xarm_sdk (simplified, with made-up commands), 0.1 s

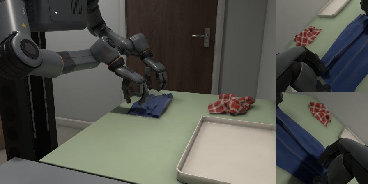R 375 30 49, 1 0 -100, 98 18 1, 28, tips 17 25 123, 26 69 125, 6 69 124, -13 41 67. L 382 257 48, 1 0 -100, -97 24 -1, 29, tips 17 -24 123, 26 -69 125, 6 -69 125, -13 -40 67. Base. Camera 730 -837 333, -35 90 -26, 93 37 0
right.set_servo_cartesian([375.4, 30.2, 48.8, 179.2, 0.2, 100.3])
right.set_gripper_position(250)
right.move_thumb(17.0, 24.5, 123.2)
right.move_index(25.5, 69.2, 124.6)
right.move_middle(5.6, 69.2, 124.3)
right.move_ring(-13.1, 40.6, 66.7)
left.set_servo_cartesian([382.0, 257.0, 47.9, -179.6, 0.0, -104.1])
left.set_gripper_position(252)
left.move_thumb(16.9, -24.3, 123.3)
left.move_index(25.5, -69.2, 124.6)
left.move_middle(5.6, -69.4, 124.7)
left.move_ring(-13.1, -40.1, 66.8)
base.move(0.0, 0.0, 0.0)

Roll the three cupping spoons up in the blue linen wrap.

right.set_servo_cartesian([370.1, 29.9, 51.3, 182.4, 0.0, 99.8])
right.set_gripper_position(252)
right.move_thumb(17.0, 24.1, 123.1)
right.move_index(25.6, 69.9, 124.3)
right.move_ring(-13.3, 40.5, 65.9)
left.set_servo_cartesian([376.8, 256.8, 50.8, -182.9, -0.9, -104.1])
left.move_thumb(16.8, -24.5, 123.3)
left.move_index(25.8, -69.8, 124.5)
left.move_ring(-13.4, -39.9, 66.3)
base.move(-0.1, 0.0, 0.0)
